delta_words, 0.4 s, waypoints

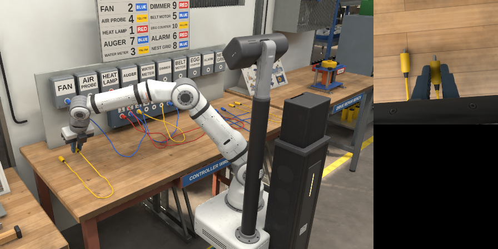R -437 613 1159, -29 90 33, 75 0 66, 14. Base. Camera 661, 0 40 92, 100 -1 0

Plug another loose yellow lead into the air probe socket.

R right 39 up 109 near 27 tipaway 0 close 14 B500500500
